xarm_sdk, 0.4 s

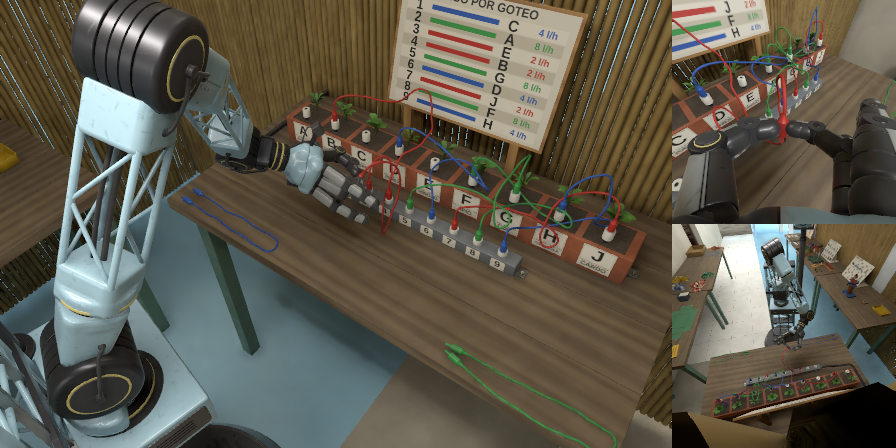R 689 57 198, 73 -52 -44, -59 -81 -1, 6, tips 0 -17 157, 30 106 172, 0 12 159, -30 95 176. Base. Camera 120 -594 953, 42 56 -72, 76 -65 -6
arm.set_servo_cartesian([689.3, 57.0, 198.4, -178.4, -63.7, -37.4])
arm.set_gripper_position(32)
arm.move_thumb(0.0, -16.8, 157.1)
arm.move_index(30.3, 105.9, 171.7)
arm.move_middle(0.0, 12.2, 159.4)
arm.move_ring(-30.3, 94.7, 176.3)
base.move(0.0, 0.0, 0.0)

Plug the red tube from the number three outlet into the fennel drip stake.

arm.set_servo_cartesian([742.6, -35.8, 239.1, -177.1, -83.5, -31.2])
arm.set_gripper_position(0)
arm.move_thumb(0.0, -8.0, 152.4)
arm.move_index(30.3, 107.9, 170.7)
arm.move_middle(0.0, -2.1, 150.8)
arm.move_ring(-30.3, 94.6, 176.4)
